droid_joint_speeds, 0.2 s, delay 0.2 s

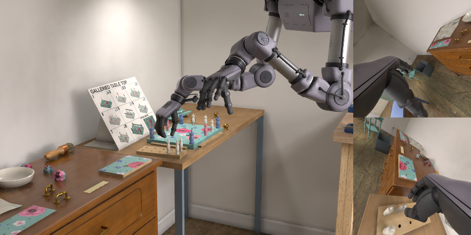R joints 6 1 86 16 -57 -24, 509 -242 99, 0 0 -100, 94 34 0, 24, tips 15 27 124, 22 66 125, 5 66 125, -11 40 66, -27 38 59. L joints 0 8 130 155 87 -164, 466 288 316, 12 34 -93, -88 -40 -26, 96, tips 15 12 123, 26 -105 124, 5 -106 125, -16 -106 122, -40 -102 103. Torso joints 667. Base. Camera 866 1571 604, -21 -95 -23, -98 22 -1

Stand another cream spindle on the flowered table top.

[0.00, 0.00, -0.04, 0.01, 0.04, -0.01, 0.75, 0.000, 0.000, 0.000, 0.000, 0.000, 0.000, 0.000, 0.000, 0.000, 0.000, 0.000, 0.000, 0.000, 0.000, 0.000, 0.00, 0.00, 0.00, 0.00, 0.00, 0.00, 0.00, 0.000, 0.000, 0.000, 0.000, 0.000, 0.000, 0.000, 0.000, 0.000, 0.000, 0.000, 0.000, 0.000, 0.000, 0.000, 0.000, 0.000, 0.000, 0.00]
